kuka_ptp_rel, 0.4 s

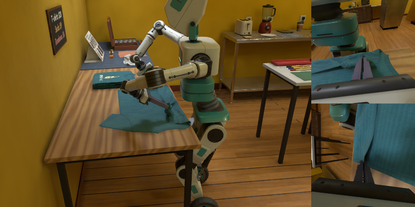R joints -59 137 27 103 -52 81 -66, 290 -334 38, -60 -8 -79, 79 10 -61, 3. L joints 93 40 -116 99 -39 96 -123, 239 175 85, -85 -11 -52, -13 99 0, 5. Torso joints 331. Base. Camera 293 1576 734, 0 -91 -41, -100 0 -2

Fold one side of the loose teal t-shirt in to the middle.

R: PTP_REL {A1 -1.38, A2 0.83, A3 0.60, A4 -2.07, A5 -0.23, A6 -1.00, A7 -0.69}
R: GRIP(5.9)
L: PTP_REL {A1 -0.63, A2 -0.30, A3 0.08, A4 -1.32, A5 0.19, A6 0.69, A7 -0.90}
L: GRIP(6.5)
